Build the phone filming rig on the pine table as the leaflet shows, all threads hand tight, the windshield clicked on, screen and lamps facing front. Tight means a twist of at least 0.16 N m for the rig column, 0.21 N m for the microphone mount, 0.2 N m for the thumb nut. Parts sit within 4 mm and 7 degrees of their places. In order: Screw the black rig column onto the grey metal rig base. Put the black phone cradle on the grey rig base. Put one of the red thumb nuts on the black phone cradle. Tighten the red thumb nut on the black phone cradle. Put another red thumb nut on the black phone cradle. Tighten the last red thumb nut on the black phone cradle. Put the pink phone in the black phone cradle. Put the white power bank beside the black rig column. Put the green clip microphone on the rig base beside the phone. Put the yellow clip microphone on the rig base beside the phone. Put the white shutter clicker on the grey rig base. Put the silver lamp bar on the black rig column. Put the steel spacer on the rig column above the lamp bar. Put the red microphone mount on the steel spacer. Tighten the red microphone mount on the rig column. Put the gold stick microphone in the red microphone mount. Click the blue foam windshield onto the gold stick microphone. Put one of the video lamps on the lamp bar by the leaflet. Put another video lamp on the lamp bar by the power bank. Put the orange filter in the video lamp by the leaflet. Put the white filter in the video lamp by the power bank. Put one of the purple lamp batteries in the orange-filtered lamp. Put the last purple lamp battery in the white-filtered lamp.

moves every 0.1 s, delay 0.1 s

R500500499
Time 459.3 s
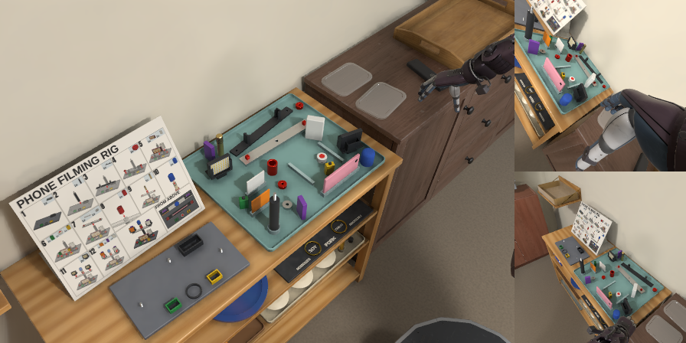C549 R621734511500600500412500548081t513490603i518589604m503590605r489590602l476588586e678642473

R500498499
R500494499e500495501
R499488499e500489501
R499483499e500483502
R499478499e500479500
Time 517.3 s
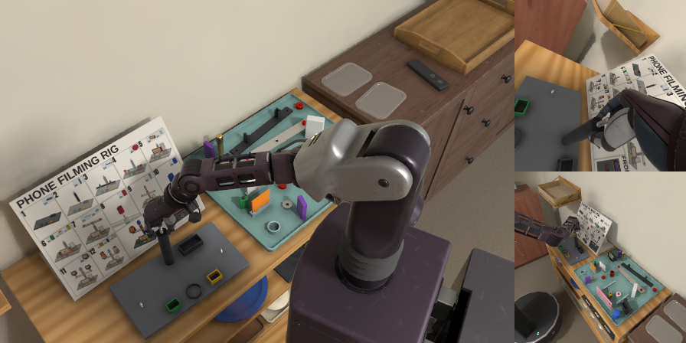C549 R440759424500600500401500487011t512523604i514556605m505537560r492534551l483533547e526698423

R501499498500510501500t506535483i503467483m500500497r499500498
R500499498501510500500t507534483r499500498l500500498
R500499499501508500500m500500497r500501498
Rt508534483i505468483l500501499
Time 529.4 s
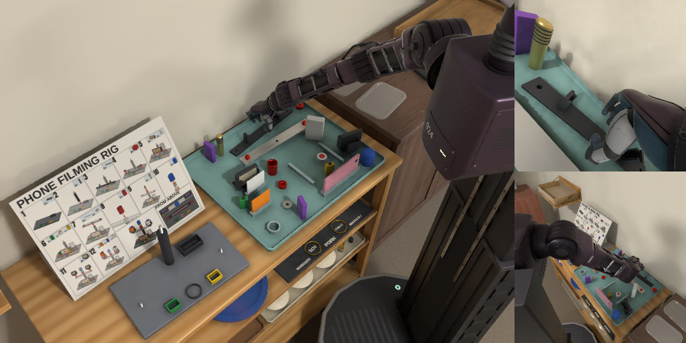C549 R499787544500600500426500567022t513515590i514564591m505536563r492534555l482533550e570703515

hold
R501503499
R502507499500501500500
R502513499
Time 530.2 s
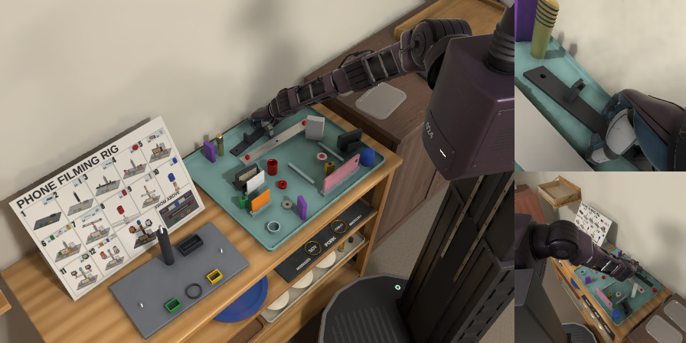C549 R500794543500600500426500567022t513515590i514564591m505536563r492534555l482533550e566706509

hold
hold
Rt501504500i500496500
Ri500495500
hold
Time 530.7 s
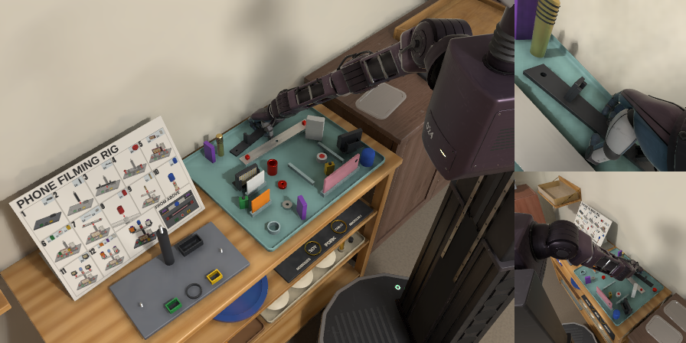C549 R500795544500600500426500567021t513516590i514563591m505536563r492534555l482533550e565707508

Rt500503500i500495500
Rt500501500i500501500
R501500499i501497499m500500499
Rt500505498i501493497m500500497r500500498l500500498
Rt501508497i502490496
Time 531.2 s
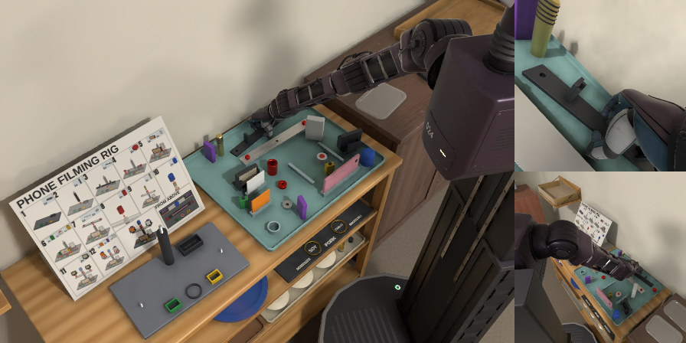C549 R500795544500600500426500567016t514519590i514560591m505536562r492534555l482533550e565707508

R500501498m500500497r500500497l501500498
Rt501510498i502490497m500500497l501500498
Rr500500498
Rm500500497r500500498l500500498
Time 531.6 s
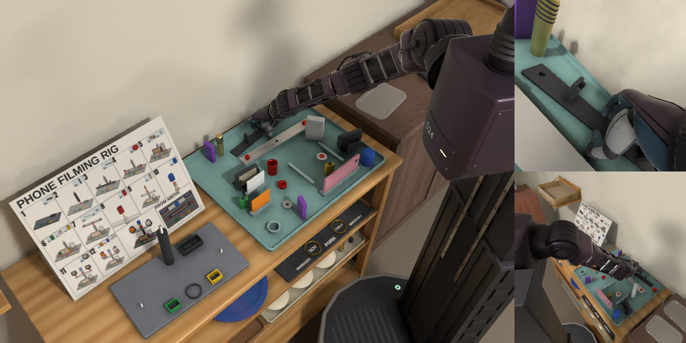C549 R500795544500600500426500568015t514520590i515558591m505536558r492534553l483533547e564707508

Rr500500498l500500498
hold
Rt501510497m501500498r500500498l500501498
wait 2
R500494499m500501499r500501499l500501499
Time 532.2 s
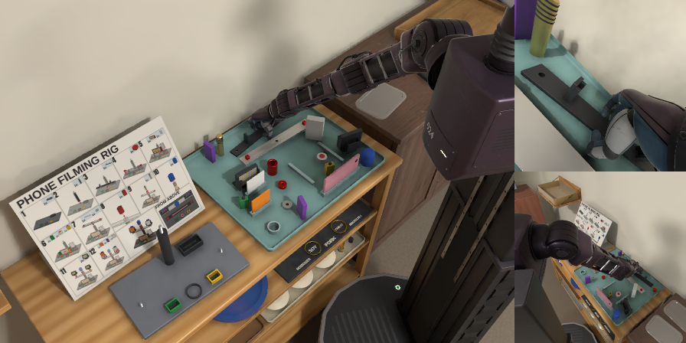C549 R500795544500600500426500568015t514520590i515558591m506537554r492533549l482533544e564707508

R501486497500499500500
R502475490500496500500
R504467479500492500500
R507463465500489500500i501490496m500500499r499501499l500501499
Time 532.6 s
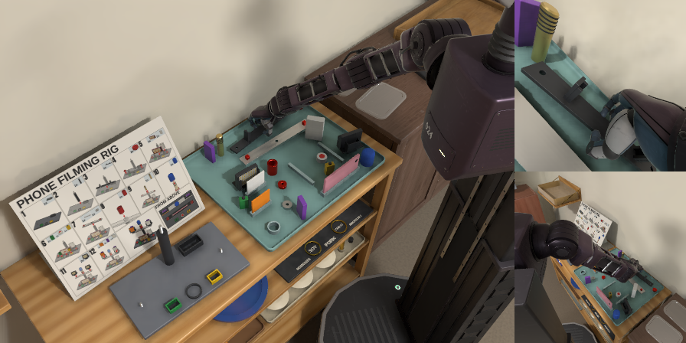C549 R500790542500600500425500566015t514520591i515558592m506537553r492534548l482534543e570705513

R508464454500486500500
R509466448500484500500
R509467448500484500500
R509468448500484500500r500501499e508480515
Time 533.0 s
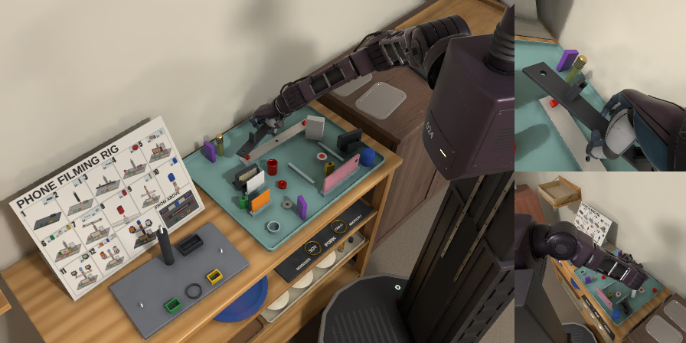C549 R503777527500600501415499552015t515520591i515558592m506537553r491535547l482535542e581698522

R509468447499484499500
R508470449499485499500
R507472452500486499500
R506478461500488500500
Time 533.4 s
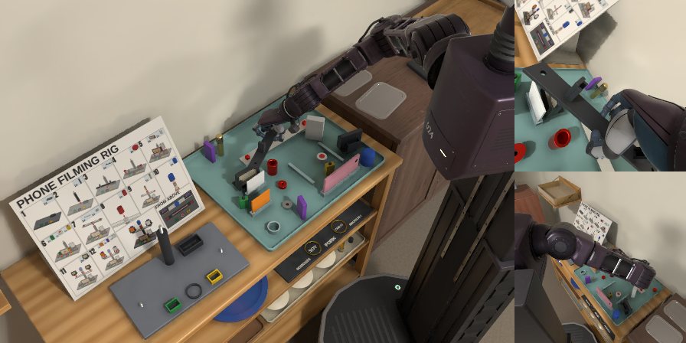C549 R506764507500600500406500533015t515520591i515558592m506537552r491536547l482535542e583691527

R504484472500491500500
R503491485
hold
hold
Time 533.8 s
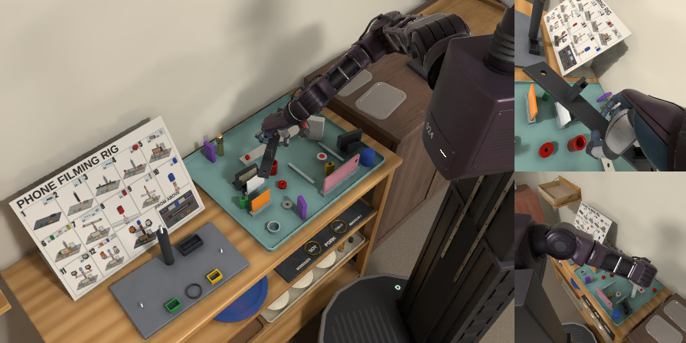C549 R508757495500600501402499521015t515520591i515558592m506537553r491536547l482535542e583690528

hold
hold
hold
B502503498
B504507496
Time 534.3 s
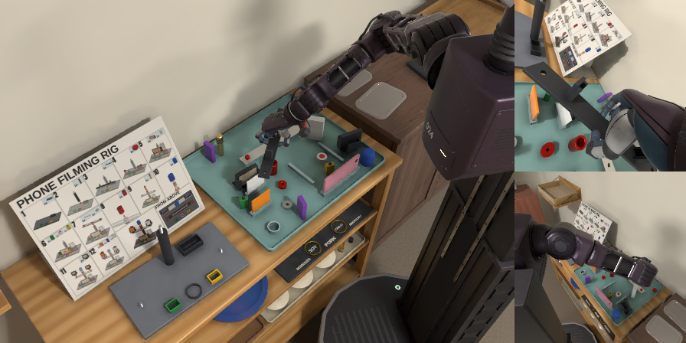C549 R509757495500600500402500521015t515520591i515558592m506537553r491536547l482535542e583689528

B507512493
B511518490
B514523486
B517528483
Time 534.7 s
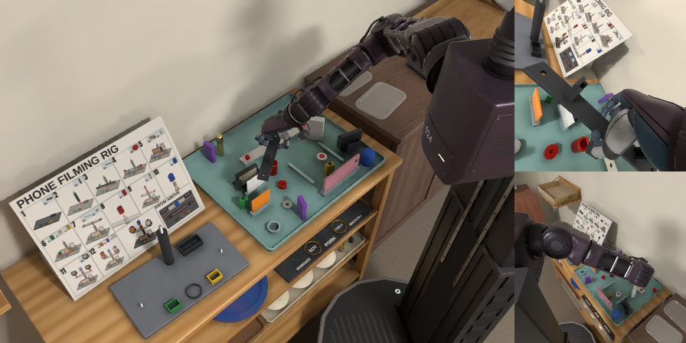C549 R508757492500600500403500523015t515520591i515558592m506537553r491536547l482535542e583689523

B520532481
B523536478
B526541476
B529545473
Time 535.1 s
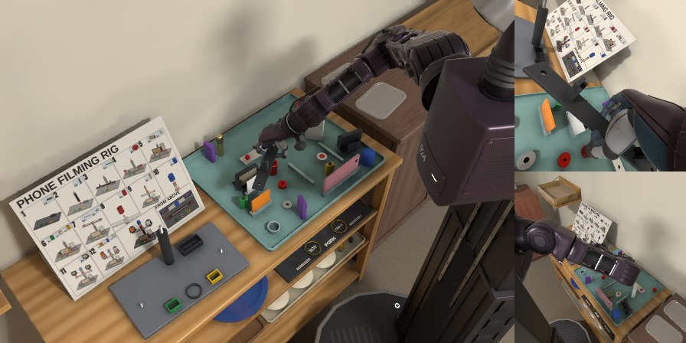C549 R506757483500600500404500528015t515520591i515558592m506537553r491536547l482535542e583689510

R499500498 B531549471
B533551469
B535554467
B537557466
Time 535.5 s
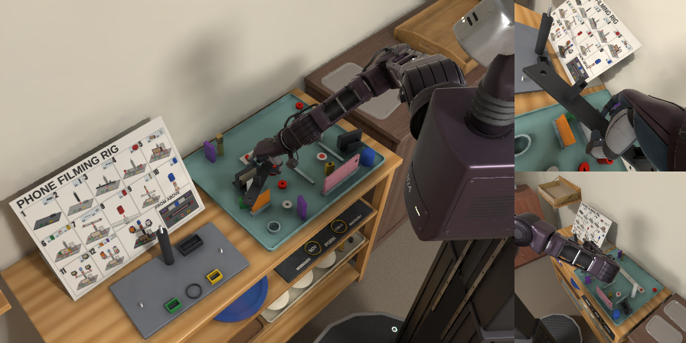C549 R502757470500600500407500536015t515520591i515558592m506537553r491536547l482535542e581690490

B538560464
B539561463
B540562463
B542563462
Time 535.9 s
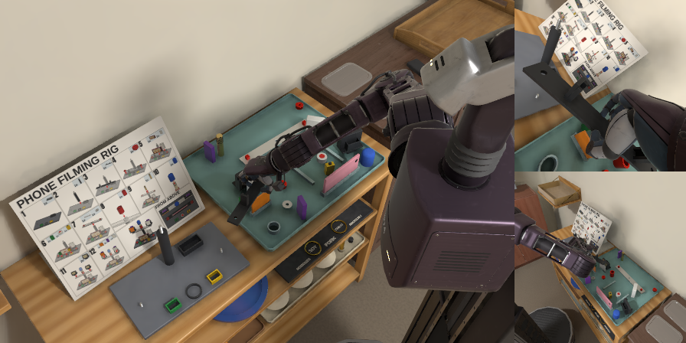C549 R496757454500600501411500546015t515520591i515558592m506537553r491536547l482535542e576690467

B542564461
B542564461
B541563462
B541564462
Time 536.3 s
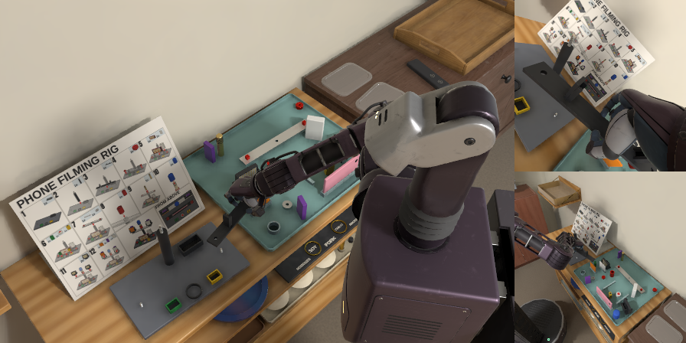C549 R487757438500600501417500556015t515520591i515558592m506537553r491536547l482535542e568689441

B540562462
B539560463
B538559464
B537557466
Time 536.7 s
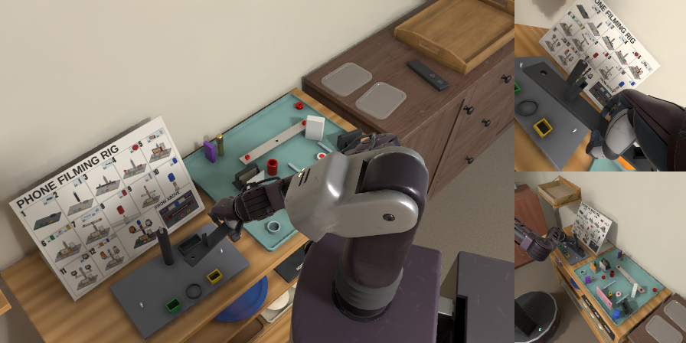C549 R477757423500600501424500565015t515520591i515558592m506537553r491536547l482535542e558689417

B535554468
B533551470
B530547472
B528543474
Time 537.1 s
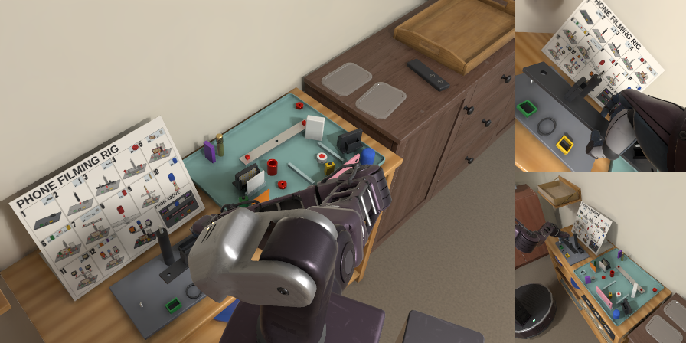C549 R467757411500600501430500572015t515520591i515558592m506537553r491536547l482535542e547689398

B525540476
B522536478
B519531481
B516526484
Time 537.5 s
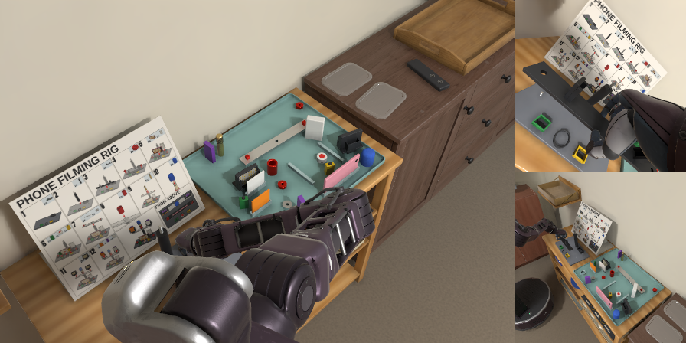C549 R459757403500600500435500576015t515520591i515558592m506537553r491536547l482535542e538689384

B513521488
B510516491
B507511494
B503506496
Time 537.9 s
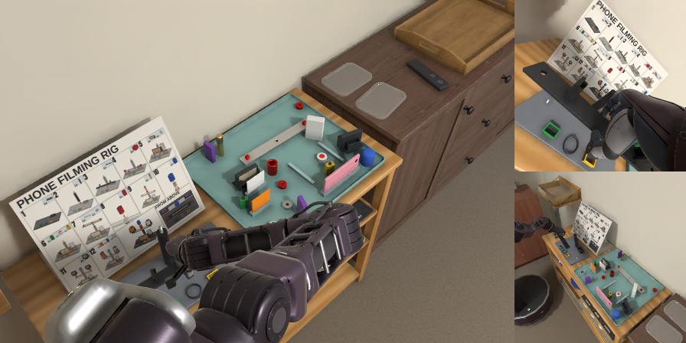C549 R454757399500600500438500579015t515520591i515558592m506537552r491536547l482535542e532689377

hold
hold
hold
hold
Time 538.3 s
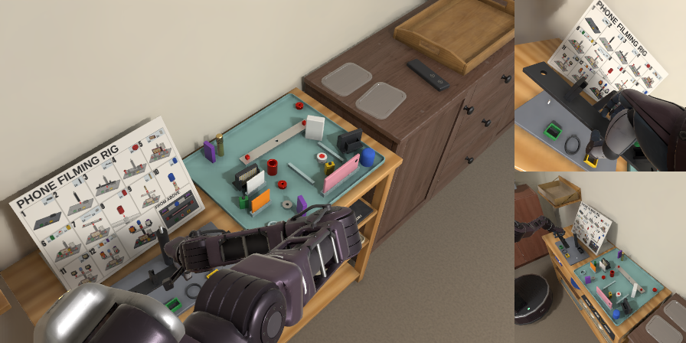C549 R454757398500600500439500579015t515520591i515558592m506537553r491536547l482535542e531689376

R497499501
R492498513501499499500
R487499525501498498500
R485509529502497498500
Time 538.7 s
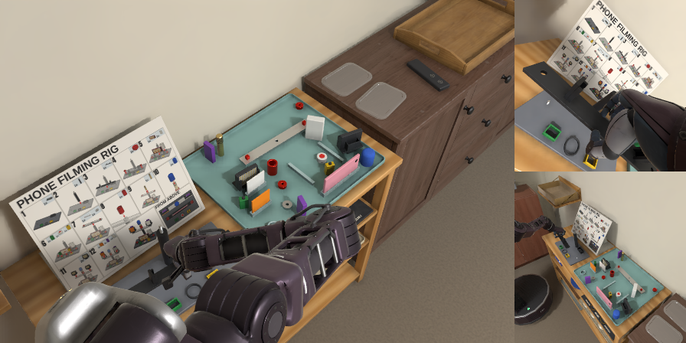C549 R453757400500600501439500579015t515520591i515558592m506537553r491536547l482535542e530690376

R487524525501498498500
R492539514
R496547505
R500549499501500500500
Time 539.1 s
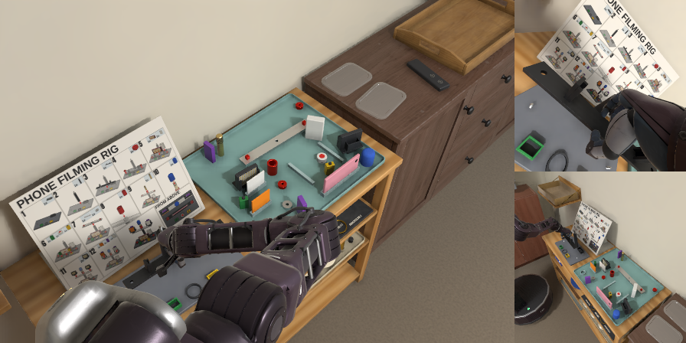C549 R448763410503600502437500577015t515520591i515558592m506537552r491536547l482535542e522696376

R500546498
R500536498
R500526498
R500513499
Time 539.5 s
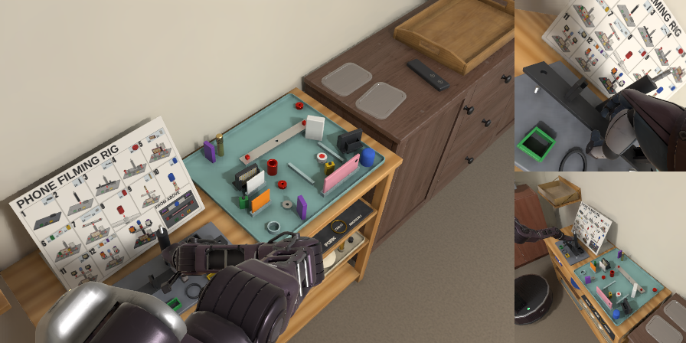C549 R448783410503600502436501577015t515520591i515558592m506537552r491536547l482535542e516706370

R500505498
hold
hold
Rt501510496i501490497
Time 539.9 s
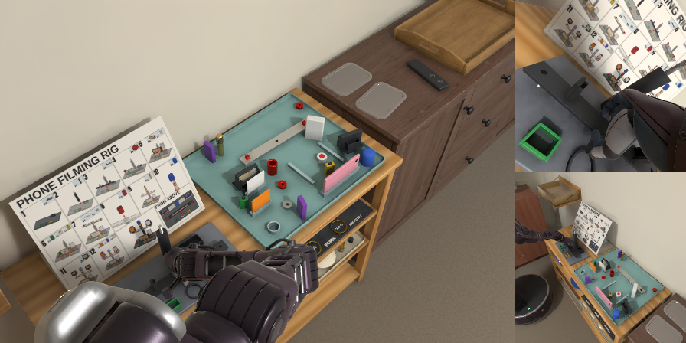C549 R448787410503600502437500577015t515520591i515558592m506537552r491536547l482535542e514708368

R500500500500499499500
R501501500
R502502500499500498500
R501503499
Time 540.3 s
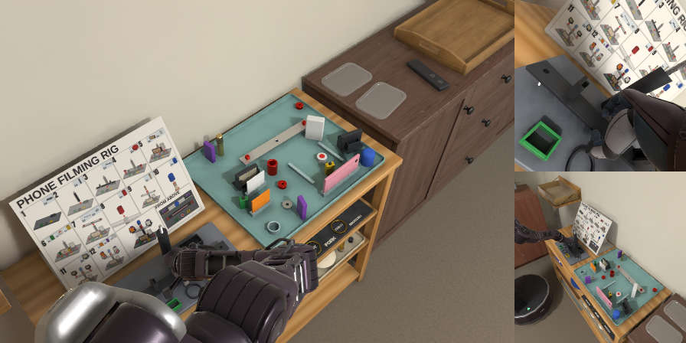C549 R448787410504600502436501577015t515520591i514558592m506537552r491536547l482535542e514708369

R500503499
R499503499
R499503499
R500499499
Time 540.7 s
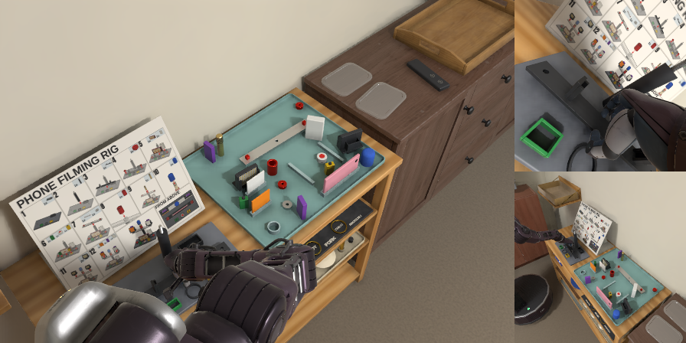C549 R448789410505600501436502577015t515520591i514558592m506537552r491536547l482535542e513708368

hold
hold
hold
hold
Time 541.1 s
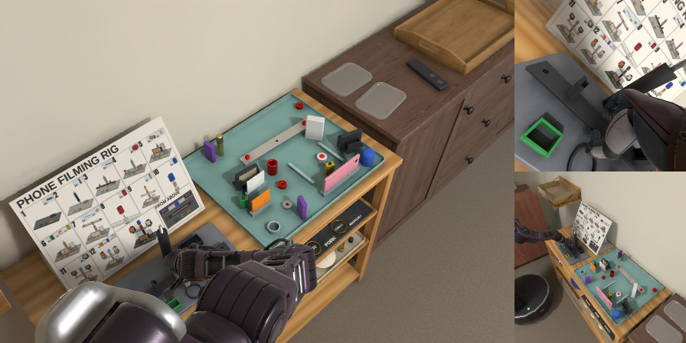C549 R448789410505600501436502577015t515520591i514558592m506537552r491536547l482535542e514708368

hold
R499497499
R499494499
hold
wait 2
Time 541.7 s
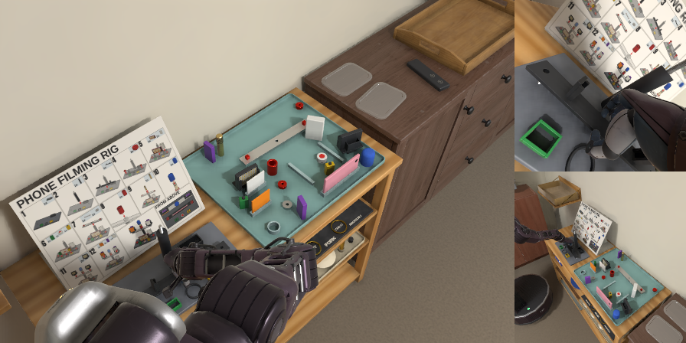C549 R448787410505600501436502577015t515520591i514558592m506537552r491536547l482535542e514707369

R499499500501499500500
R499500500502498501500
R500501499502497502500t499510496i502490496
R500503498
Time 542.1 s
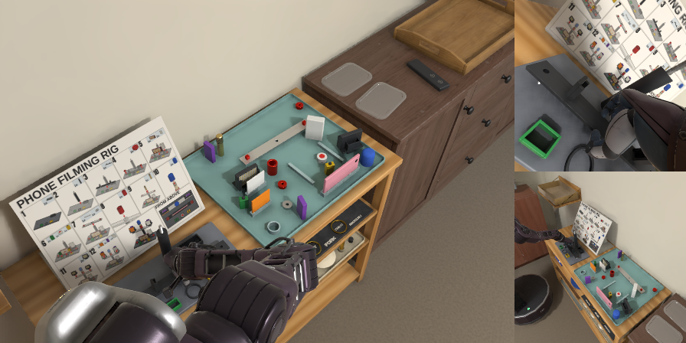C549 R448787410504600503435501576015t515520591i514558592m506537552r491536547l482535542e514708369

R500504499501499500500
R500505499
R500505499
R500499499
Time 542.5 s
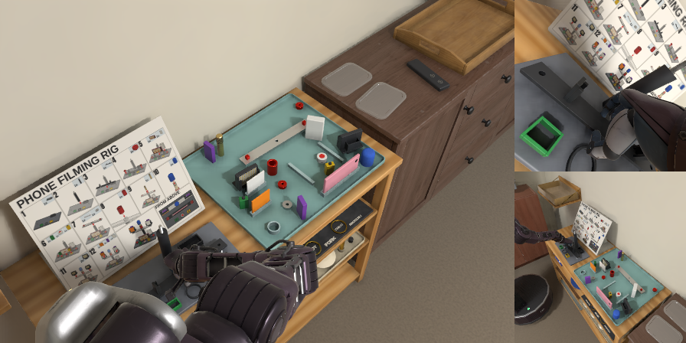C549 R448789410503600504434499575015t514520590i515558592m506537552r491536547l482535542e514708368

hold
hold
hold
hold
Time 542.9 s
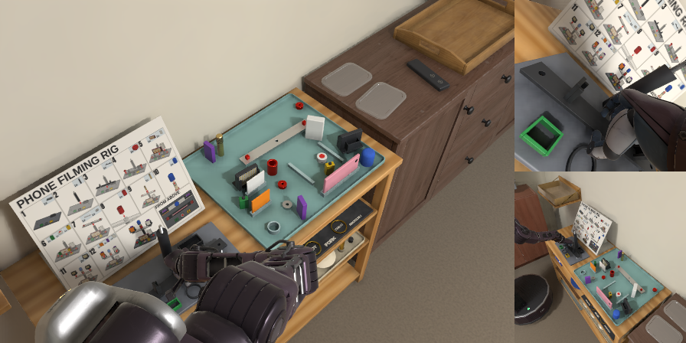C549 R448789410504600504434499575015t513520590i515558592m506537552r491536547l482535542e514708368

hold
R499498499
R499497499
R500495499
R500494499
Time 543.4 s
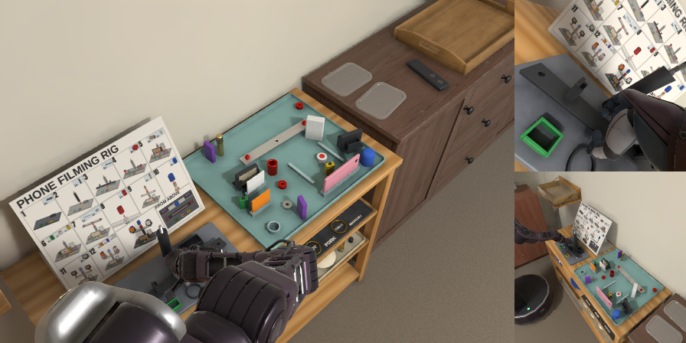C549 R448788410504600504434499575015t513520590i515558592m506537552r491536547l482535542e514708368

R500495499
hold
hold
Rt502509496i501489495
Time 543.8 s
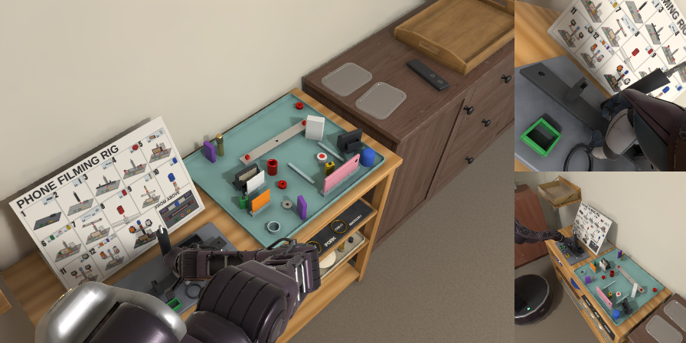C549 R448787410504600504434499575015t513520590i515558592m506537552r491536547l482535542e515707368

hold
R500500500500502501500
R500501499500506501500
R500501499500507501500
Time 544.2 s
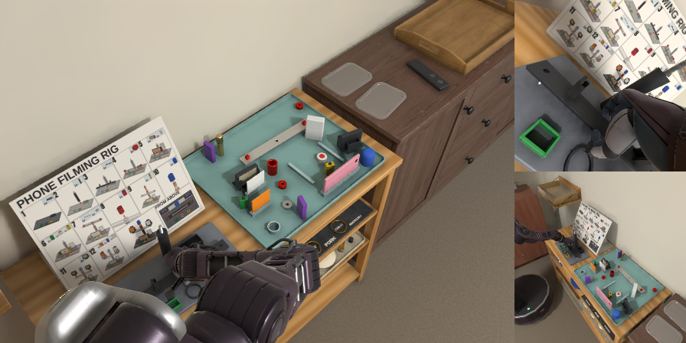C549 R448787410503600504435499576015t515520590i514558592m506537552r491536547l482535542e515708368

R499500499
hold
hold
hold
R499500499500498500500
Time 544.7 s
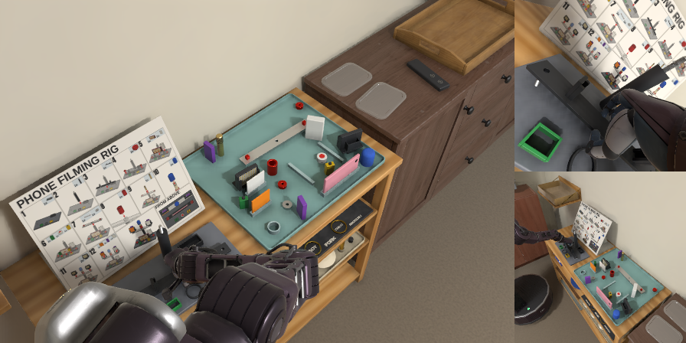C549 R448787410502600504439499580015t515520590i514558592m506537552r491536547l482535542e515709366

R499500499501496500500
R500500499501495499500
R500501499501496499500
R499502499
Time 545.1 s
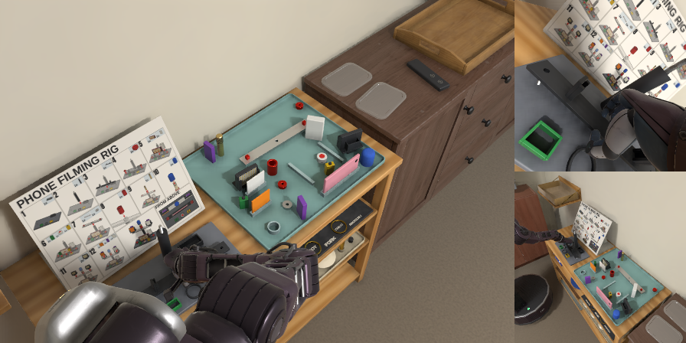C549 R448788410503600504436498577015t515520590i514558592m506537552r491536547l482535542e515709367

R499504499500499500500
R500505499
R500505499
R500503499
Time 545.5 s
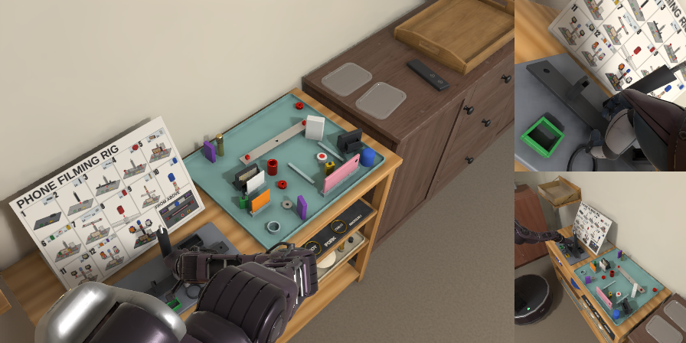C549 R448789410503600505434498575015t515520590i514558592m506537552r491536547l482535542e514709367

hold
hold
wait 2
R500500499500499499500t499509496
R500502499499499499500
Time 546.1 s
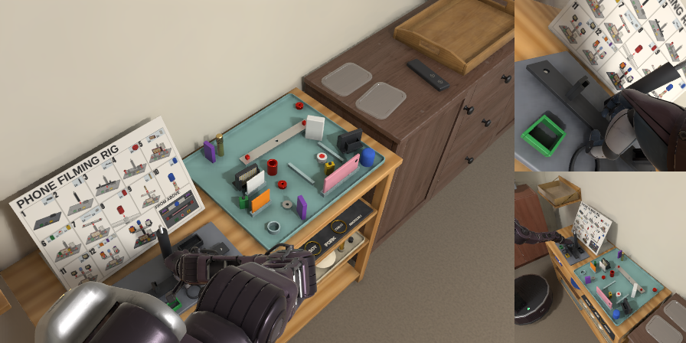C549 R448790410503600504434499575015t515520590i514558592m506537552r491536547l482535542e513709367

R500504500
R499505500
R499505499
R499503499
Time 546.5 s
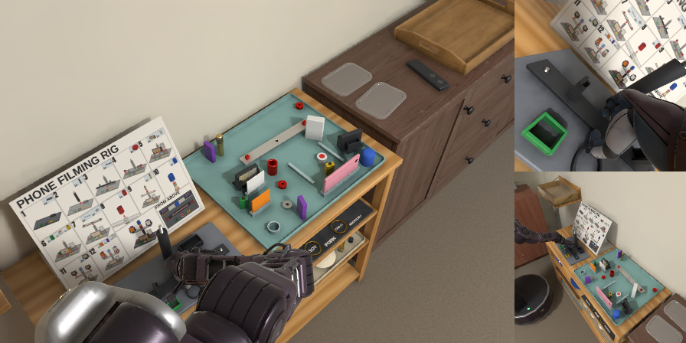C549 R448792410504600503434500575015t515520590i514558592m506537552r491536547l482535542e512710367

R500499499
hold
hold
hold
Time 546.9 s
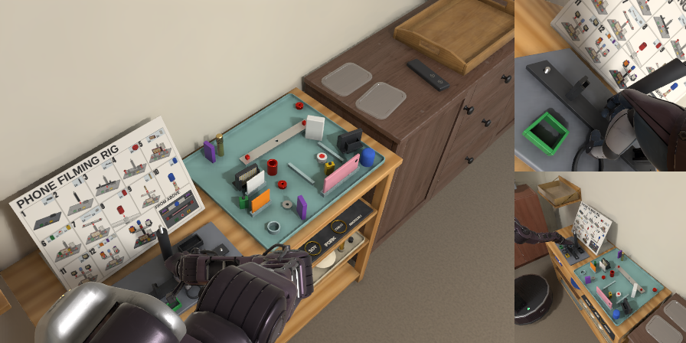C549 R448792410504600503434500575015t515520590i514558592m506537552r491536547l482535542e512710367

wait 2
Rt499509497
Rt500504499i501495498
Rt500499500i500501500
Rt500497500i500502500
Rt499495500i499504500
Rt499495500i499504500
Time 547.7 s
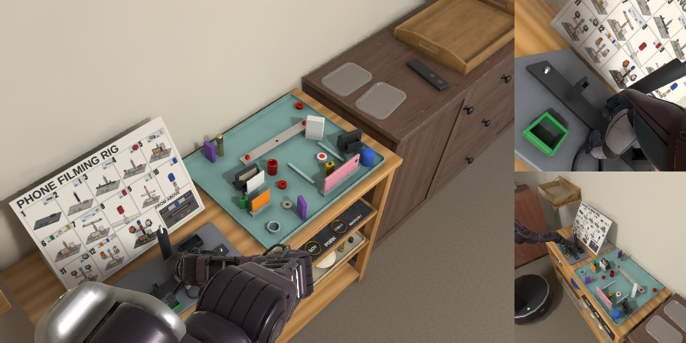C549 R448792410504600504434500575017t515519590i514560592m506537552r491536547l482535542e512710367

hold
hold
Rt500498500
R500492499
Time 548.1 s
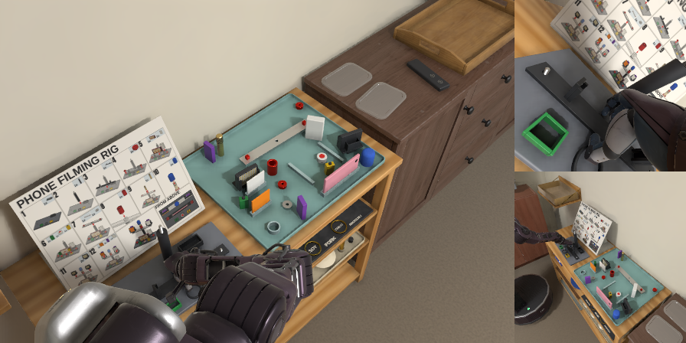C549 R448792410504600503434500575023t514515590i513563592m506537552r491536547l482535542e512710367

R500478499
R500461499t500500501m500499502r500500501l500499501
R500449499t500501500m500500505r500498505l500498504
R499442500i500500499m500500505r500499504l500499503
